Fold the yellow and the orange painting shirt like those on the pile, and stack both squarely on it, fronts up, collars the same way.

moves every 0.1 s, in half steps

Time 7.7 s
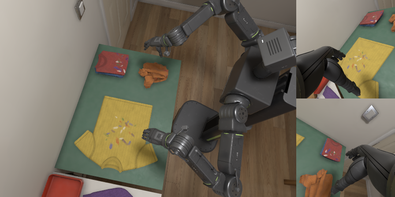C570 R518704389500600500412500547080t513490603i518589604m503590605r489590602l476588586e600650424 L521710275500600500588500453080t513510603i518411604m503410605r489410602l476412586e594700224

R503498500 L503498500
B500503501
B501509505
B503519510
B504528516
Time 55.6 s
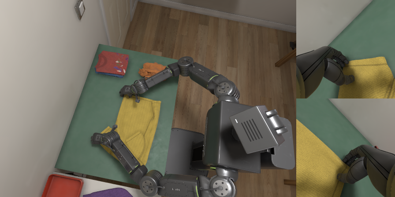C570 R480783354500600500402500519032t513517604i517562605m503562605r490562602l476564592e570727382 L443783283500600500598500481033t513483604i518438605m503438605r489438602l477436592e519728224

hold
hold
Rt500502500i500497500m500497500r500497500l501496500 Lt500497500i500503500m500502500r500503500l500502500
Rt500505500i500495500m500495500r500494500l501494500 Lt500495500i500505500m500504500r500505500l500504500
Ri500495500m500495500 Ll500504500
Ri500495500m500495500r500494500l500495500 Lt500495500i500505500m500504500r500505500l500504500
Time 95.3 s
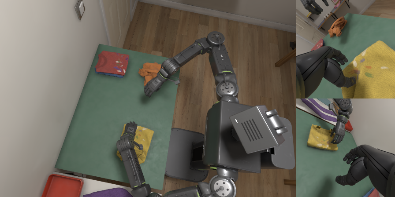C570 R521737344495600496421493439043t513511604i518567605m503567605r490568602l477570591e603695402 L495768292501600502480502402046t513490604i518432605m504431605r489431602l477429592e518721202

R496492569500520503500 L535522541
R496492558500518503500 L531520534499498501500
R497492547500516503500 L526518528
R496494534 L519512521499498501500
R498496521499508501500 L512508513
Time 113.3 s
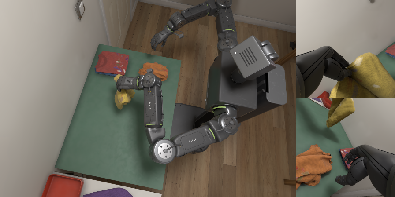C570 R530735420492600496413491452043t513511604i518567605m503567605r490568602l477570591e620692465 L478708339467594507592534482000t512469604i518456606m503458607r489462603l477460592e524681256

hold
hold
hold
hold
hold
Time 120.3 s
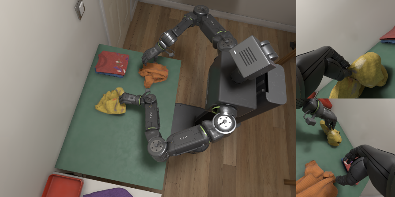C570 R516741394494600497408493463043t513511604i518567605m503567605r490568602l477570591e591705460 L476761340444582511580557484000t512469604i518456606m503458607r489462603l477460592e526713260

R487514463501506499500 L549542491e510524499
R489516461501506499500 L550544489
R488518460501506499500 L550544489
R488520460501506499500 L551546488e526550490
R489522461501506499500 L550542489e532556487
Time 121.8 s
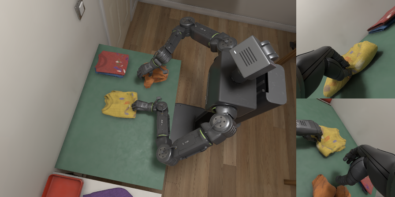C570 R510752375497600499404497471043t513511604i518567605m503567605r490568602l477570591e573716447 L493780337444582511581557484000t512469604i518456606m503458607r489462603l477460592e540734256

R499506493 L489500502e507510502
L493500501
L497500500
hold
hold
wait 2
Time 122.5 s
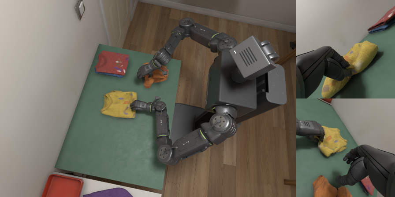C570 R510753375497600499404497471043t513511604i518567605m503567605r490568602l477570591e573717446 L492780337444582511580557484000t512469604i518456606m503458607r489462603l477460592e541735256

R503498500
L501498501
hold
R503500500
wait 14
Lt505468483i497521490m502512493r500498500l500498500
Lt502485494i499503498m500498497r499491501l498491502e508510500
L503498500t501510500i499486500m500482499r498475501l498477501
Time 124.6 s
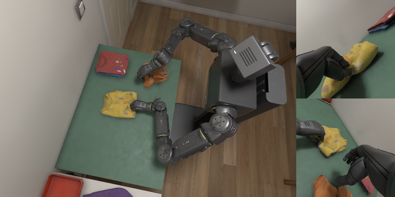C570 R510753375497600499404497471043t513511604i518567605m503567605r490568602l477570591e573717446 L491780337444582511580557484000t512469604i518455606m502457607r489459603l476458592e541736256

L504498499t500521501i499479500m501477499r500476500l501473499e516516496
L506498497499500499500t500524501i499480499m502481499r501480499e516514496
L507496499500500497500t500515500i500486499m501488499r502490498e516514496
L509496498i500495499m501495499e513512496
L509496498500500497500l500499500e513512496
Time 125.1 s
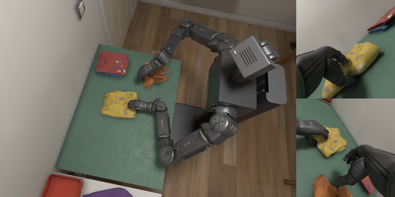C570 R510753375497600499404497471043t513511604i518567605m503567605r490568602l477570591e573717446 L492779337445583511581556484043t513488604i517432605m503432605r489433602l477431591e544738255

L509496498t500503500e513512496
L509494498499500496500t500503500e513510496
L511492498499500496500t500501500e513510496
R501500499 L511488498499500496500t500499500e513508496
R502502496 L514484495499500496500e512506495
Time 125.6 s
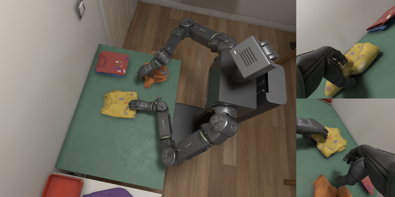C570 R510753375497600499404497471043t513511604i518567605m503567605r490568602l477570591e573717446 L494778337447584511583554484045t513490604i517433605m504432605r489432602l477431592e547741254

R500506494 L516480494499500493500e512504492
R500506492500502500500 L517476492498500491500e510504491
R500508492 L517474492499500490500e509504492
R500508489 L514474492499500490500e507502493
R500508489500502500500 L513476491499500490500e507502493
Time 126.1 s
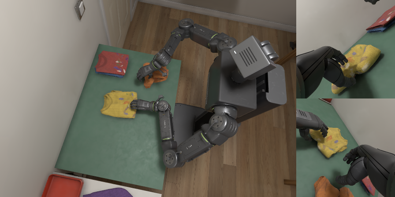C570 R510755373497600499404497472043t513511604i518567605m503567605r490568602l477570591e572718445 L498774335453588510586548483045t513490604i517433605m504432605r489432602l477431592e549741252

R499508487 L510480491498502489500e506498492
R498510486500504500500 L509480486496504487500e505494487
R495512483 L505480482495508483500
R495514480 L504480478495514480500
R494514476501502499500 L501480472494518478500
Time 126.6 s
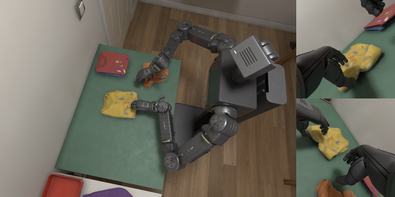C570 R508757370497600499404497473043t513511604i518567605m503567605r490568602l477570591e570720442 L499770332463592509590538478045t513490604i517433605m504432605r489432602l477431592e550739248

R493516474501504499500e478508476 L501482469494520478500
R491514473501504499500 L500482467493522477500
R491514473501504499500 L500482467493524477500
R490514474e477504475 L499482469493524477500
R491514476500502497500e477498478 L499484469492524480500
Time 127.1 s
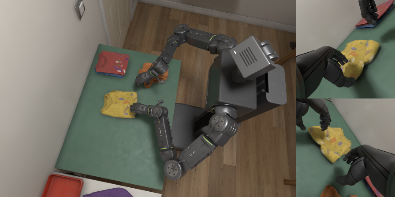C570 R506761364499600500403499476043t513511604i518567605m503567605r490568602l477570591e566722437 L499767326480598509590522462045t513490604i517433605m504432605r489432602l477431592e548729239

R491512478e478492482 L500486473491522481500
R494510481499502499500e479488484 L500488476492518486500
R496506487500502500500 L501490483495514488500
R498504491500502500500 L500494489496510493500
L500496494
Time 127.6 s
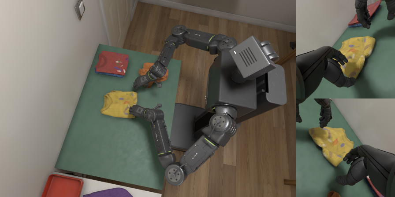C570 R505763361500600500403500477043t513511604i518567605m503567605r490568602l477570591e562720434 L499765321491599505586510450045t513490604i517433605m504432605r489432602l477431592e547722235

hold
hold
hold
R500502497 L501502499
R497506494500502503500 L499506499
R493514490498502504500 L497512497500502500500
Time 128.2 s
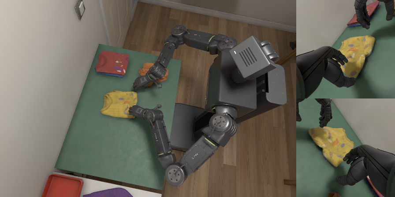C570 R504764360500600500403500478043t513511604i518567605m503567605r490568602l477570591e562721433 L499765320492600505585509449045t513490604i517433605m504432605r489432602l477431592e547721234

R491520487498502507500 L493516495
R489524483498502507500 L490522495500504500500
R488528481498504507500 L489526494
R487532482498504507500 L490528495500504500500
R488532484498504510500 L492528494
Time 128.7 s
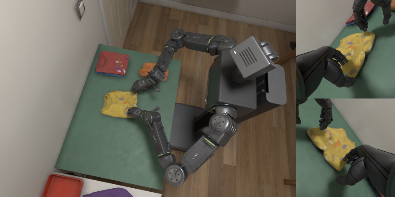C570 R501769357495600499402495480043t513511604i518567605m503567605r490568602l477570591e561725430 L497770319493600505584509447045t513490604i517433605m504432605r489432602l477431592e548722234

R491532487 L494526497500502500500
R496530490 L496526498
R497526494 L499524499
R501526499 L500524500
R501524501 L503524500
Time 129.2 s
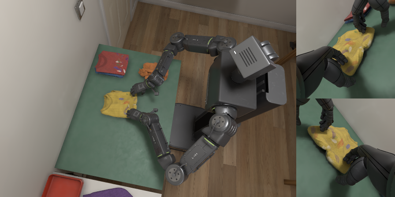C570 R499776355492600499402492481043t513511604i518567605m503567605r490568602l477570591e562728427 L496776319493600505584509446045t513490604i517433605m504432605r489432602l477431592e549724235

R501524501 L501524501
R501524501 L501524501
R503524500 L501524501
R503522500 L503522500
R503518500 L503520500
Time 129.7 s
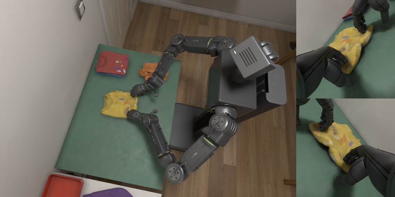C570 R499781355492600499402492481044t513511604i518567605m503568605r490568602l477570591e563731426 L496781319493600505584509446045t513490604i517432605m504432605r489432602l477431592e549727236

R501514501 L503514500
R501510501 L503510500
Lm499501500
R501506501500500500500 Li501501500
Lm500502501
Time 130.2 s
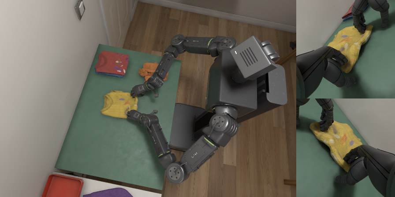C570 R500782355491600499402491481044t513511604i518567605m503568605r490568602l477570591e563732426 L496782319492600506584510446045t513490604i517431605m503431605r489432602l477431592e550727236

Lm500502501
Li501502500
hold
R500504500t500506500i500495500m500495500r500495500l500494500 L501506501t500495500i500505500m500506500r500505500l500506500
R497504500e494494497 L499506501m500505500
R494504500i500495500r500495500l500494500e493494495 L497506503t500495500i500505500m500505500r500505500l500505500
R494506500t500504500i500495500m500495500r500495500l500494500e494496497 L497506503t500496500i500505500m500505500r500505500l500506500
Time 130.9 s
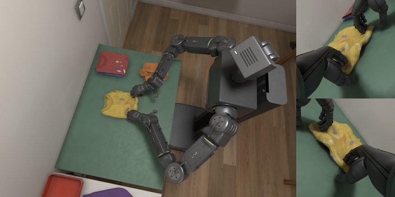C570 R499782354491600499402491481035t513516604i518564605m503564605r490563602l477564591e563731425 L495782319492599506584510446038t513485604i518435605m504435605r489437602l477436592e549727237

Rt500504500i500495500r500495500l500494500e496500496 L497506503t500496500i500505500m500505500r500505500
R496506501t500504500i500495500m500496500r500495500l500495500 L496506504t500496500m500505500r500505500l500505500
R494506500t500504500i500495500m500496501r500495500l500495500 L496506504t500496500i500504500m500505500r500505500l500505500
R494506500t500504500i500495500m500496501r500495500l500495500 L496508504t500496500i500504500m500505500r500505500l500505500
R494506500t500504500i500495500m500496501r500495500l500495500 L496508504t500496500i500504500m500505500r500505500l500505500
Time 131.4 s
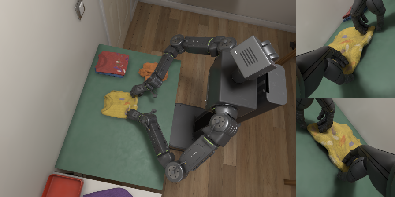C570 R497782354491600498402491481024t513521605i518558605m503558605r490556602l477555592e562731425 L494782320492600506584510446026t513480604i517440605m504441605r489444602l477444592e548728238

R494506500t500504500i500495500m500495500r500495500l500495500 L496508504t500496500i500503500m500505500r500505500l500505500
R494506500t500504500i500495500m500495500r500495500l500495500 L496508504t500496500i500503500m500504500r500505500l500505500
R494506500t500504500i500495500m500496500r500495500l500495500 L497508503t500496500i500503501m500504501r500505500l500505500
R496506501t500505500i500495500m500496501r500494500l500495500 L497506503t500496500m500504501r500505500l500505500
R496506501t500505500i500494500m500496501r500494500l501495500 L496508504t500495500i500502501m500504501r500505500l500505500
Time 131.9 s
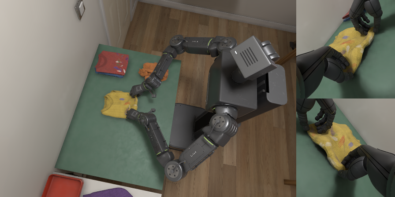C570 R496782354491600499402491481013t513527605i518552606m503552605r490548603l476548592e561731424 L492782321492600506584510446016t513475605i517446605m504447605r489451602l477452592e548728239

R494508500t500505500i500494500m500496501r500494500l501495500 L496508504t500495500i500504500m500505500r500505500l500505500
R494508500t500506500i500493500m500495500r500494499l500495500 L496508504t500494500i500504500m500505500r500505500l500505500
R496508501t500507500i500493500m500495500r500494499l500495500 L497508503t500494499i500504500m500505500r500506500l500505500
Rt500504499i500492499m500495500 Lt500493499i500504500m500505500r500506500
Ri500497499m500494500r500497500 L500510500t500493499i500504500m500505500
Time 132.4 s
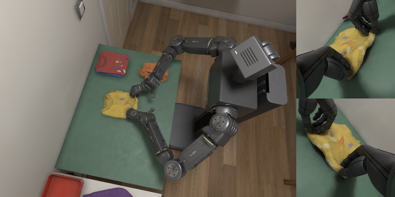C570 R494782354491600499402491481006t513527606i518546606m503547606r489540602l477540592e561730423 L491782322492600506584510446005t513470605i517452605m504453605r489459603l476459592e547728240

Rm500494499 L500510500i500504500m500505500
R501510501t501516496i499493498m500498499 Lt500493500i500505500m500501500
Rt503530489i498487495m500495497 Lt500493500i500505500m500499500l500501500
Rt505541480i498481491m501492495 Li500506499
Rt506541477i498478489m501490495 Lt502483493i500508496m500505498
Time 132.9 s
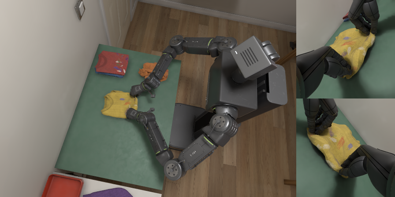C570 R494782353491600499402491481002t512530606i515543606m503545605r489539602l477540592e560730423 L491782322492600506584510446000t512466606i517455606m504454605r489461602l476460592e547728240

Rt506540477 Lt504469485i499517492m500511496
Rm500490495 Lt506461477i498519490m501514495
Rt505540477 Lt506464478
Lt507468480m502509496
Lt507471481
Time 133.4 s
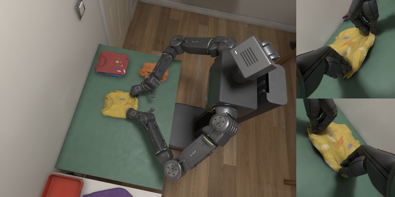C570 R494782353491600499402491481001t513530606i518543606m502544605r489539603l477540592e560730423 L491782322492600505584509446000t511453602i518460604m502461604r489462602l477460592e547728240

Ri497477488 Lt506474482
R501506501 L503506500
R501504504 L503502500
R501498504499500501500 L503496500500502500500
R501492504 L501490501501502501500e496490496
R501484501500500503500 L500482500
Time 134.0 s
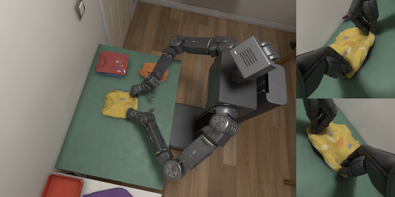C570 R494781354491600498402491481001t513531606i518544606m501544605r489539603l477540592e561730423 L491782321492600505583509446000t512452601i518460605m504460604r489462602l477460592e547728239

R501476501500500503500t505540477 L500476500503500503500
R503470500498500504500 L500472500
R501468501498502504500 L500468500501500504500
R499464501498500504500 L496464501501500504500
R496460504500500506500e493480507 L493460501503500506500
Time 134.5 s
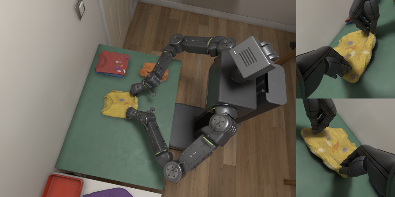C570 R494776354488599498403488481000t513531605i518544606m501545605r489539603l477540592e560729425 L490776321490599507583512446000t512452601i518460605m504460605r489462602l477460592e546725238

R491454505500500506500e491478508 L486452502503500506500
R487446504498500507500e488474508 L483446502505500506500
R483442505498500507500 L480440505505500506500t502498498i499505498m500502499r500496500l500498500
R480438505498500507500 L477438505504500507500t501502501i499503498m500501500l500496500
R481440506498500507500 L477440505503500506500t500504501i500502499m499500500r500497500
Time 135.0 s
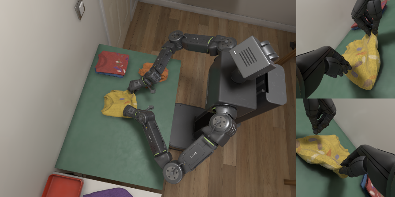C570 R490765354484599497403483481000t513531605i518544606m501545605r489539603l477540592e558724427 L486765322486598510583517446000t512454602i519459605m503460605r489459602l477459592e545721237

R481446506498500507500 L479446503503500506500t500506502i500500499m500499501
R486458505 L483458502t499507502i501499501
R490468504500500506500 L487468501503500503500
L493482501m500499500
R499490501 Lt498507501
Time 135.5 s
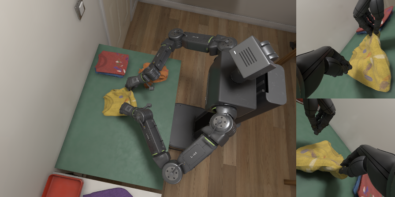C570 R487756355480598496404479481000t513531605i518544606m501545605r489539603l477540592e557720427 L482756322483598512582520447000t512456602i520458605m503461605r489458602l477457592e543719237

R501496501 Lt497509502i501499501m499497501
hold
Lt497506501m499498501
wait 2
Lt497505501i501498500m500498501
L503498503
hold
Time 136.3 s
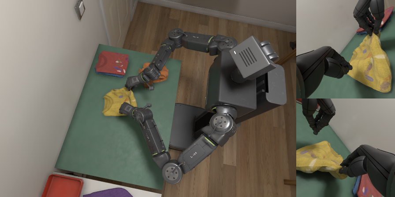C570 R487756355479598496404479481000t513531605i518544606m501545605r489539603l477540592e557720427 L482756323483598512582521447000t512458601i520460605m503461604r489458602l477457592e543719237

Lt497503500i502498501
hold
Lt496503500
hold
Lt496504501
R504500502 L503500500t496506502i501497501m499496502r500498500l500498500
R504502502 L506500500t495518504i501487503m498486503r500492501l497489502
